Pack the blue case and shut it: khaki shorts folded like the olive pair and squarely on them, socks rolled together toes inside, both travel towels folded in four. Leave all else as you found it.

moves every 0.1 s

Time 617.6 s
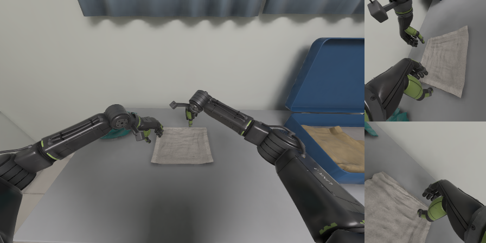C542 R506623389501600499488501599038t515520625i521573625m504573625r487574622l472577609e566579312 L465620356498600509425504434039t515480624i521426626m504426625r487425622l472423609e388580290 E500542

R486510502t500499500i500501500r500501500 L523508480503515501500t500501500i500499500m500499500r500499500l500499500
R488511502500501500500t500499500i500501500r500501500l500501500 L525509481503515502500
R490511503500501500500t500499500 L526510482503514502500
R491512502500501500500 L528511484503514502500e513504509
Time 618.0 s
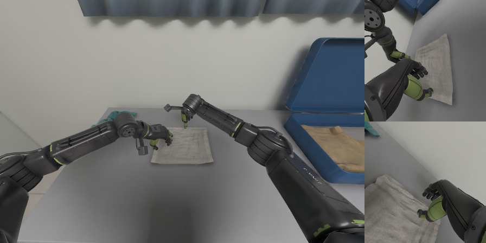C542 R500628390500600500490500600041t515519625i521575626m504575625r487575622l472577609e559581313 L475624349498599514412505453041t515481624i521425626m504425625r487424622l472422609e391583291 E500542

R492514502500501500500 L532512485503515503500
R494516502501501500500 L535512486502515503500
R495517501501501500500 L536514487502514503500
R497515501500501500500 L533513490502512503500
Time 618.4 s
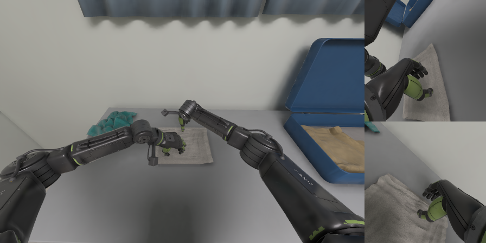C542 R497634391500600500491500600041t515518625i521575626m504575625r487576622l472578609e554583312 L487629344497598518404502471041t515481624i521425626m504425625r487424622l472422609e400586297 E500542

R498511500 L526509493502509502500
R499507500 L516505496501505501500
L507501497
hold
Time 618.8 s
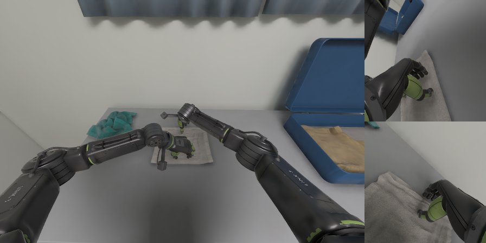C542 R496639392500600500492500600041t515518625i521575626m504575625r487576622l472578609e551584312 L497633342496598520402500482041t515481624i521425626m504425625r487424622l472422609e406588299 E500542

L500499499
hold
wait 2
R502498499
L501499500
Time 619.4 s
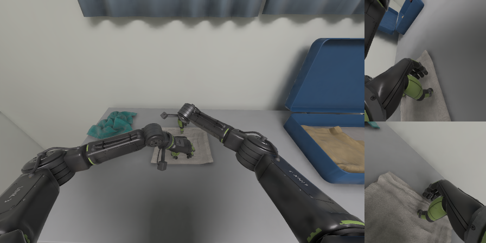C542 R496639392500600500492500600041t515518625i521575626m504575625r487576622l472578609e552584312 L497633342496598520402500482041t515481624i521425626m504425625r487424622l472422609e406588299 E500542

hold
hold
R500499499
hold
R500502499
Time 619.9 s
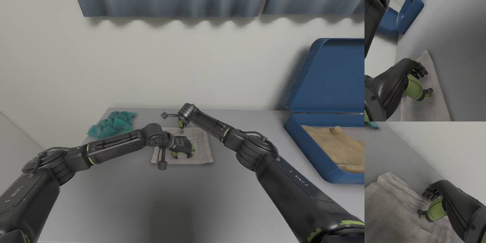C542 R497639392500600500492500600041t515518625i521575626m504575625r487576622l472578609e552584312 L497633342496598520402500481041t515481624i521425626m504425625r487424622l472422609e406588300 E500542

R500504499
R500506499
R501505500
R501503500
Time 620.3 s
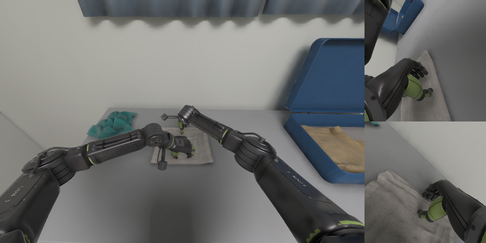C542 R496642392500600500492500600041t515518625i521575626m504575625r487576622l472578609e551585311 L497633342496598520402500481041t515481624i521425626m504425625r487424622l472422609e406588300 E500542

hold
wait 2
R501500499
R501501499
R501502499
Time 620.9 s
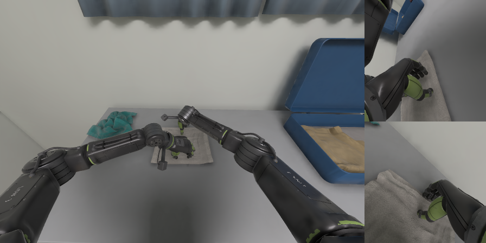C542 R496642392500600500492500600042t515518625i521575626m504575625r487576622l472578609e550586311 L497633342496598520402500481041t515481624i521425626m504425625r487424622l472422609e406588300 E500542

R500503499
R500503499
R501503498
hold
hold
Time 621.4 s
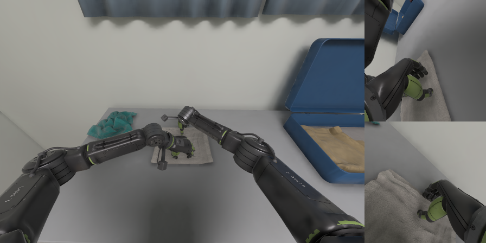C542 R496643392500600500492500600042t515518624i521575626m504575625r487576622l472578609e550586311 L497633342496598520402500481041t515481624i521425626m504425625r487424622l472422609e406588300 E500542

hold
R501503499
hold
Rt501501500i500501500
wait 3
R501503499500501500500m500501500
hold
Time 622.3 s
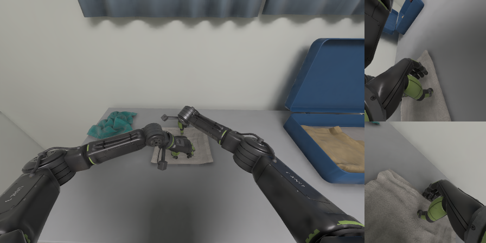C542 R496643393500600499492501600042t515518624i521575625m504575625r487576622l472578609e549586311 L497633342496598520402500481041t515481624i521425626m504425625r487424622l472422609e406588300 E500542

hold
R501503498500500500500m501501500
R501503498499500500500t501502500
Rt501505500i500497500m500499500r500494500l500494500
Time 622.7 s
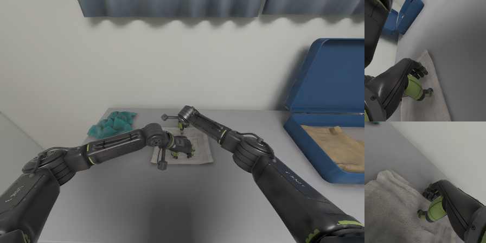C542 R496643393500600498492502600042t515518624i521576625m505576625r487575622l472577609e549586311 L497633342496598520402500481041t515481624i521425626m504425625r487424622l472422609e406588300 E500542

R500503499t501515498i500492499m500496500
Rt502524495i500487498m500493499
Rt502523494i500488497m500493498r500497500l500497500
R501503499t501513496i500492498m500494499r500495500l500495500
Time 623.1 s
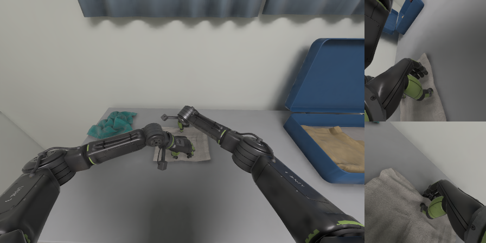C542 R496644393500600498492502600012t517539620i521563623m504568623r487569622l472571610e549586311 L497633342496598520402500481041t515481624i521425626m504425625r487424622l472422609e406588300 E500542

Rt500501500i500498500r500495500l500495500
R501502498t499495502i500500501m500499501r500496500l500496500
Rt499494503i500501501r500497500l500497500
R501503498t499493503r500497500
Rt499493502l500498500
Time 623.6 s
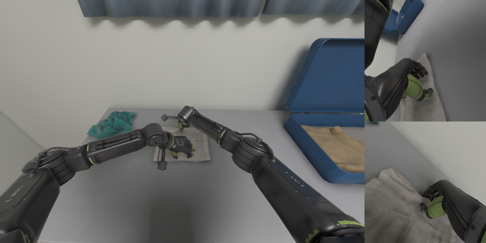C542 R496644393500600499492501600012t516537622i521563624m504566624r487563622l472565610e549586311 L497633342496598520402500482041t515481624i521425626m504425625r487424622l472422609e406588300 E500542

R501504497t499493502i500502501m500500501r500499500l500499500
Rt499491502i500504501m500502501r500503500l500503500
Rt499489502i500505501m500503501r500507500l500507500
Rt499489503i500506501m500504501r500507500l501507500
Rt499488503
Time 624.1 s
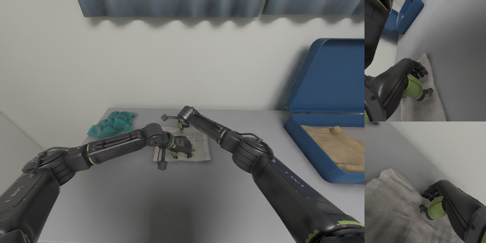C542 R496643393500600499492501600020t515532623i521567625m504568625r487568622l472570610e549586311 L497633342496598520402500481041t515481624i521425626m504425625r487424622l472422609e406588300 E500542

R501504498t500488503i500504501m499503501
Rt500490502i500501501m499500501r500499500l500499500
hold
R502504497t500501500i500497499m500499500r500494500l500494500
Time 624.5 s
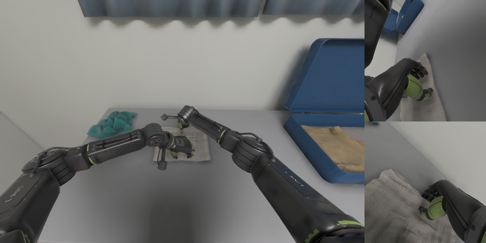C542 R496643393500600499492501600026t515528624i521569626m504569626r487569622l473571610e549586311 L497633342496598520402500481041t515481624i521425626m504425625r487424622l472422609e406588300 E500542

Rt501512497i500492498m500497499r500494500
Rt502520494i500489497m501494498
Rt502519494
Rt502519493i499490497m500495499r500498500l500498500
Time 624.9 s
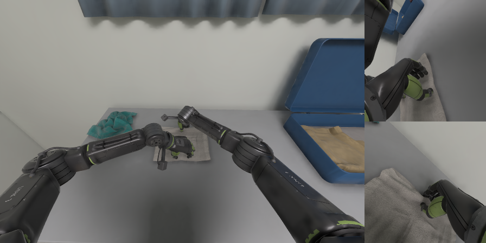C542 R496644393500600498492502600008t516540621i521561624m504564624r487563622l473566610e549586311 L497633342496598520402500481041t515481624i521425626m504425625r487424622l472422609e406588300 E500542

Rt502515494m500496499
R501503498t502518492i499489496m500495498r500498500l500497500
Ri500488496m500495498r500498500
Rt502519492i500487496m500495499r500498500
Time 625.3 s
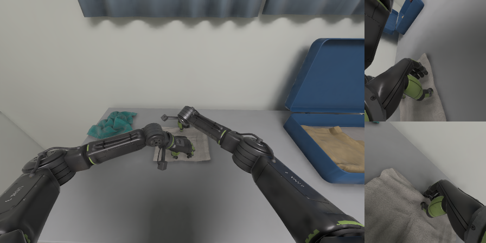C542 R496644393500600499492501600005t516542621i521561624m504562623r487561622l473562610e549586311 L497633342496598520402500481041t515481624i521425626m504425625r487424622l472422609e406588300 E500542

Rm500495499l500499500
Rt502520491i500486495m500494498r500498500l500498500
R501504499m500493498r500498500
Ri499485495
Rl500499500
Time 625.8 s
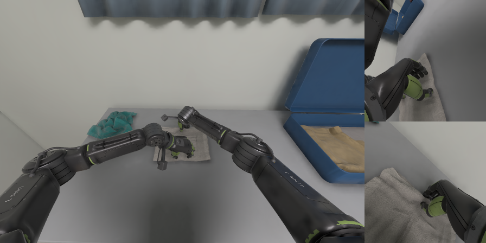C542 R496644393500600499492501600004t516542621i521561625m504561624r487559622l472560610e549586312 L497633342496598520402500481041t515481624i521425626m504425625r487424622l472422609e406588300 E500542

R501503498t502521490r500499500
Rm501494498r500498500l500499500
Ri500485495
hold
Rt502522490i499484495m500493498l500499500
hold
Ri499484494r500499499l500499500
R501504498t502523489i499483494m501492497r500498499l500498500
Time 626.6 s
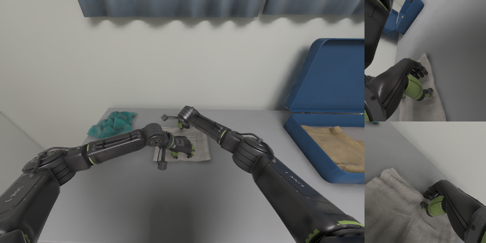C542 R496643393500600499492501600003t516542622i521560625m504560625r487557622l472558610e549586311 L497633342496598520402500481041t515481624i521425626m504425625r487424622l472422609e406588300 E500542

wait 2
Rt502524489
L500503501
Rr500498500 L499508504
Rt502524488i499482493m500492497 L499513507
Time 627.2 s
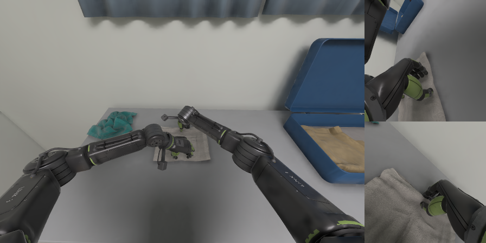C542 R496643393500600499492501600003t517542622i521560625m504560625r487555622l472557610e549586312 L496636344496598520402500481041t515481624i521425626m504425625r487424622l472422609e406589300 E500542

Rl500499500 L499514508
L499511506
hold
hold
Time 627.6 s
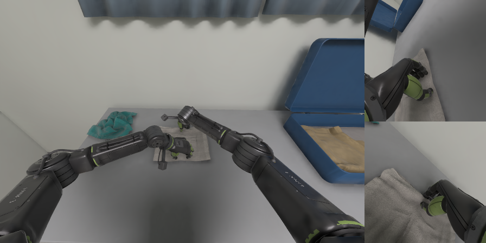C542 R496643393500600499492501600003t516542622i520560625m504560625r487555622l472556610e549586311 L496640346497598520402500482041t515481624i521425626m504425625r487424622l472422609e407590299 E500542

hold
L500500500
L501501500
L501502500
L500503500
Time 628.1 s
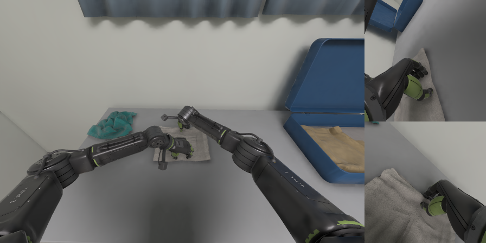C542 R496643393500600499492501600003t516542622i520560625m504560625r487555622l472556610e549586311 L496640346497598520402500481041t515481624i521425625m504425625r487424622l472422609e407590299 E500542

L500503500
L500503500
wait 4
Lm501500500
hold
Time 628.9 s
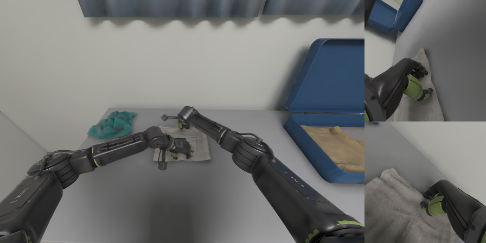C542 R496643393500600499492501600002t516542622i520560625m504560625r487555622l472556610e549586312 L496641346497598520402501482041t515482624i521425625m504425625r487424622l472422609e407591299 E500542

Li500499500
hold
Lt501500500
hold
L500503500m499499500
L500503500500500500500
hold
Li500498501
L499503500500500500500m500500501
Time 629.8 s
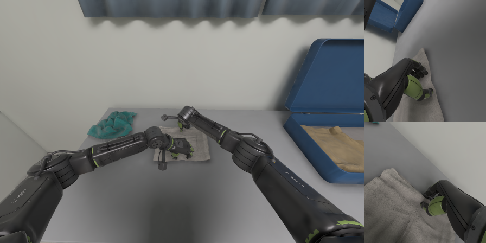C542 R496643393500600499492501600002t516543622i520560625m504560625r487555622l472556610e549586312 L496641346498598521402502482042t515482624i521426625m504425625r487424622l472422609e407591299 E500542

Lt500495500i500501500m500501500r500505500l500505500
Lt501485498i500507499m500504499r500506500l500506500
Lt502477495i500512498m500506499
Lt502483496m500506499r500503500l500503500
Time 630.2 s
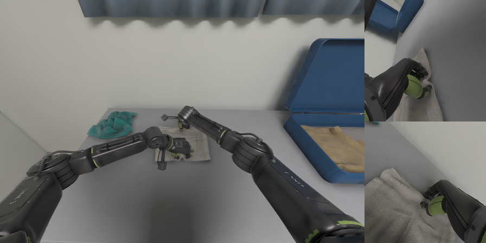C542 R496643393500600499492501600002t516543622i520560625m504560625r487555622l472556610e549586312 L496641347499598521402503482030t515473623i521428625m504427625r487429622l472427609e407591299 E500542

Lt501492498m500505500r500504500l500504500
L499503499t499501501i500503500r500505500l501505500
Lt499504502i500501501r500505500l501505500
L499503499t499505502i500500501r500504500l500504500
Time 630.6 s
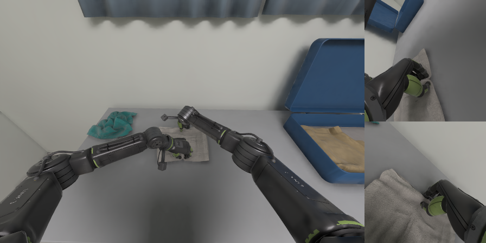C542 R496643393500600499492501600002t516543622i520560626m504560625r487555622l472556610e549586312 L496641347499598521402503482014t516463622i521436624m504433624r487435622l473433609e407591299 E500542

L499504499t499505502r500503500l500503500
Lm500501500r500502500l500502500
Lt500504501
Lt500505501i500497501m500499501r500497500l500497500
Lt500508501i500495501m500497501r500493500l500493500
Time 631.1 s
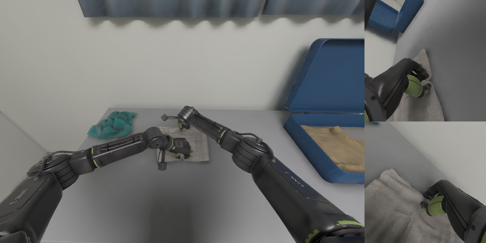C542 R496643393500600499492501600002t516543622i520560626m504560625r487555622l472556610e549586312 L496641347499598521402503482019t515469623i521436624m504433625r487436622l472434609e407591299 E500542

Lt500508501i500494501r500492500l500492500
Lt500508501i501493501m500497500
L499503500i501493501
Lt501505501i501493502m501498501
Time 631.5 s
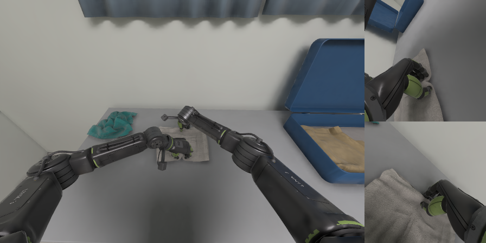C542 R496643393500600499492501600002t516543622i520560626m504560625r487555622l472556610e549586312 L496641347499598521402502482029t514475624i521433625m504430625r487430622l472428609e407591299 E500542

Lt501505501i501493502m501498501
Lt501496499i500498500m501500500r500506500l500505500
L500504499t501487497i500504499m500503499l500506500
Lt502481495i500507498m500504498
Lt502480495i500510498m500505499
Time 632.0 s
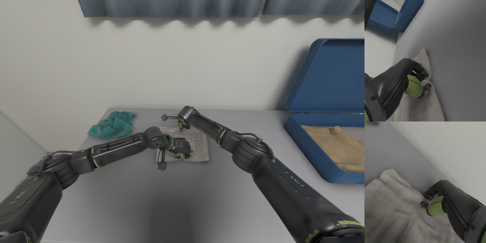C542 R496643393500600499492501600002t516543622i520560626m504560625r487555622l472556610e549586312 L496641347499598521402503482021t515469623i521433624m505432625r487435622l472433609e407591299 E500542

Lt502480493i499511497m500506499r500501500
Lt502486495i499510498m500506499r500502500l500502500
Lt502486494i500511497m500506498r500503500l500503500
Lt502488495i500510498m500506499r500503500l500504500
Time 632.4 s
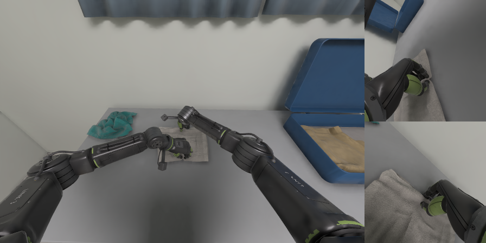C542 R496643393500600499492501600002t516543622i520560626m504560625r487555622l472556610e549586312 L496641347499598521402503482005t516457621i520438624m504435624r487437622l472435609e407591299 E500542

L499504499t502485494i500511497m500507499r500503500
Lt502486494l500502500
L498504499t502482492i499513496m500508498r500503500l500502500
Ll500502500
Lt503481491i499514495m500508497
Lt503480491m501509497r500502500l500502500
Lt503480490i500515495
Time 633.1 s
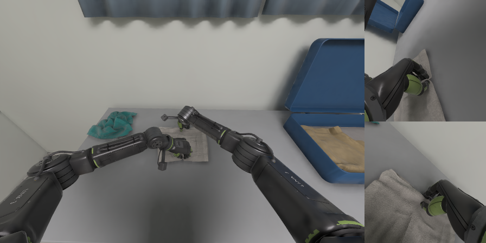C542 R496643393500600499492501600002t516543622i520560626m504560625r487555622l472556610e549586312 L497641347499598521402503482004t515457621i520440624m504438625r487442622l472441609e407591299 E500542

hold
Lt503479490
Lm500509497
Lr500501500l500501500
Li499516494
L498504499m500510496r500502499
hold
hold
Lt503478489r500501500
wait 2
R502497498 L498497499
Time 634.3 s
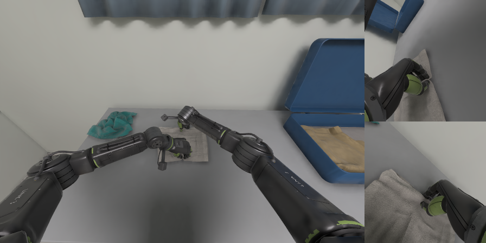C542 R496643393500600499492501600002t517543622i520561626m504560625r487555622l472556610e549586312 L497641347499598521402503482003t515458622i520440625m503438625r487444622l472442609e407591299 E500542

R502489498 L498489499
R501478498 L499477499
R500468498 L501468498
R500464498 L501464497
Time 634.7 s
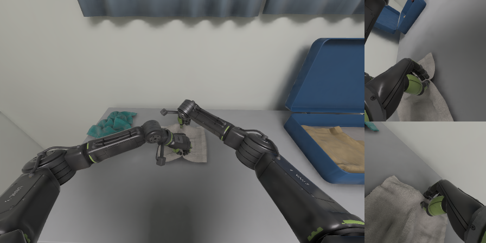C542 R496634392500600498493502600002t517543622i520560626m504560625r487554622l472556610e551583312 L496631346498598521402502482003t515458622i520440625m503438625r487445622l472442609e406588300 E500542

R501464498 L501465497
R501465498 L501465498
R500465498 L501466498
R500465497 L500466497
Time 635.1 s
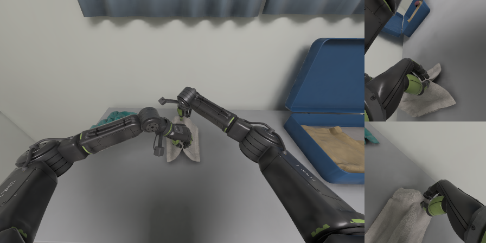C542 R496619392500600498493502600002t517543622i520561626m504560625r487554622l472556610e553577314 L496617345498598521402502482003t515458622i520440625m503438625r487445622l472442609e405581302 E500542

R501465496e504483504 L500465496
R501466495e504482504 L501466495
R501466494 L501466496
R500466494 L501466495
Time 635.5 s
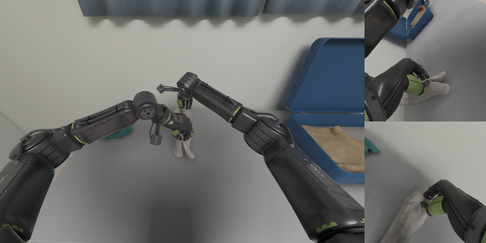C542 R496604390500600498493502600002t517543622i520561626m504560625r487554622l472556610e555570316 L496602343498598521402502482003t515458622i520440625m503438625r487445622l472442609e405574305 E500542

R501466494 L501466495
R501466493 L501466494e501480505
R501467493 L501467494
R501473494 L500474495
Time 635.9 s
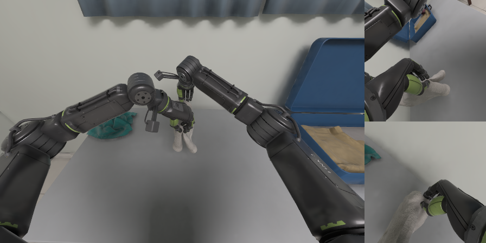C542 R496590388500600498493502600002t517543622i520561626m504560625r487554622l472556610e556564317 L496588341498598521402502482003t515458622i520440625m503438625r487445622l472442609e406566307 E500542

R500480495500499500500 L501480496
R500490497 L501489498
hold
hold
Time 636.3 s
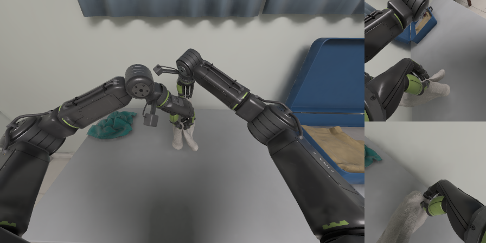C542 R496587387500600498492502600002t517543622i520561626m504560625r487554622l472556610e555561317 L496585341498598521402502482003t515458622i520440625m503438625r487445622l472442609e406564307 E500542

hold
hold
hold
hold
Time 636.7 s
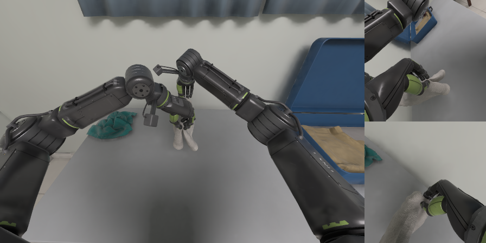C542 R496587387500600498492502600002t517543622i520561626m504560625r487554622l472556610e555561317 L496585341498598521402502482003t515458622i520440625m503438625r487445622l472442609e406564307 E500542

hold
hold
hold
hold
